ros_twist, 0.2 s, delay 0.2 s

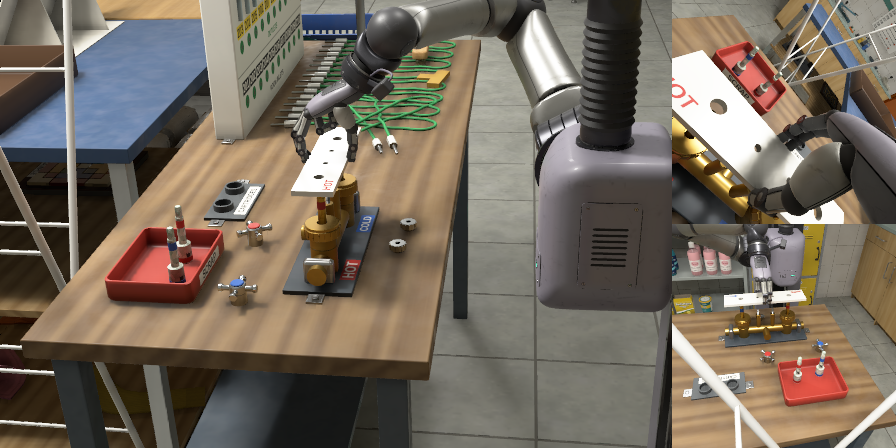R 423 -147 957, 0 0 -100, 100 -2 0, 53, tips 12 8 105, 20 73 105, 6 73 105, -9 36 47. Base. Camera 168 1147 1495, 17 -88 -44, -99 -16 -6

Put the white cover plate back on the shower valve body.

twist: {linear: {x: -0.001, y: -0.001, z: -0.023}, angular: {x: 0.00, y: 0.00, z: 0.00}}
gripper: {position: 0.038}
thumb: {thumb_x: 0.000, thumb_y: 0.000, thumb_z: 0.000}
index: {index_x: 0.000, index_y: 0.000, index_z: 0.000}
middle: {middle_x: 0.000, middle_y: 0.000, middle_z: 0.000}
ring: {ring_x: 0.000, ring_y: 0.000, ring_z: 0.000}
cmd_vel: {linear: {x: 0.000, y: 0.000}, angular: {z: 0.00}}
